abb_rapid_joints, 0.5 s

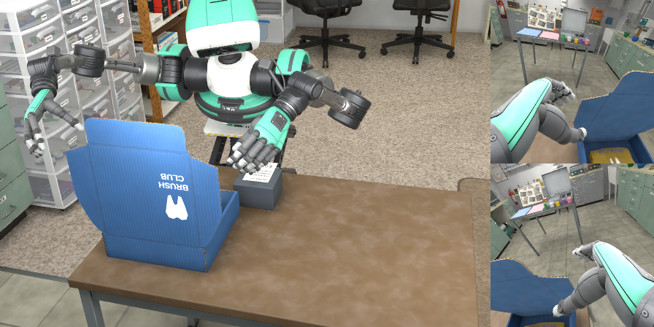R joints 140 43 -104 61 116 -47 53, 781 -210 334, 25 73 -64, 94 -33 -1, 96, tips 15 -13 123, 21 106 124, 4 106 126, -13 107 121, -28 104 102. L joints 111 45 -54 70 85 -64 48, 753 215 320, 20 -71 -67, -98 -21 -7, 60, tips 15 -10 125, 21 -84 125, 4 -84 125, -12 -85 121, -27 -87 109. Torso joints 79. Base. Camera 1814 587 926, -83 -27 -49, -29 96 -5
T_ROB_R: MoveAbsJ [140.3,42.7,-103.7,61.2,115.8,-47.0,52.6], vmax, fine, tool0;
T_ROB_R: g_MoveTo 96.0;
T_ROB_R: Set_thumb [15.1,-12.5,122.7];
T_ROB_R: Set_index [21.0,105.9,124.2];
T_ROB_R: Set_middle [3.9,106.4,125.5];
T_ROB_R: Set_ring [-12.6,106.6,121.3];
T_ROB_R: Set_little [-28.4,104.2,102.3];
T_ROB_L: MoveAbsJ [110.7,44.9,-53.5,69.6,85.3,-63.5,48.1], vmax, fine, tool0;
T_ROB_L: g_MoveTo 59.6;
T_ROB_L: Set_thumb [15.4,-9.5,124.6];
T_ROB_L: Set_index [21.0,-84.0,125.5];
T_ROB_L: Set_middle [3.9,-84.2,125.3];
T_ROB_L: Set_ring [-12.3,-84.8,121.3];
T_ROB_L: Set_little [-27.4,-86.9,109.5];
Set_torso [79.1];
Set_base [0.0,0.0,0.0];

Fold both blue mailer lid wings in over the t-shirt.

T_ROB_R: MoveAbsJ [140.5,42.7,-103.6,61.2,115.7,-47.1,52.6], vmax, fine, tool0;
T_ROB_R: Set_thumb [15.2,-11.9,122.9];
T_ROB_R: Set_index [20.9,105.5,124.5];
T_ROB_R: Set_middle [4.0,106.0,125.3];
T_ROB_R: Set_little [-28.4,104.0,102.1];
T_ROB_L: MoveAbsJ [115.6,39.6,-56.5,62.1,80.6,-64.0,56.7], vmax, fine, tool0;
T_ROB_L: g_MoveTo 59.8;
T_ROB_L: Set_thumb [15.4,-9.3,124.6];
T_ROB_L: Set_index [21.0,-84.2,125.5];
T_ROB_L: Set_middle [3.9,-83.8,125.5];
T_ROB_L: Set_ring [-12.4,-84.6,121.3];
Set_base [0.0,-0.1,0.0];
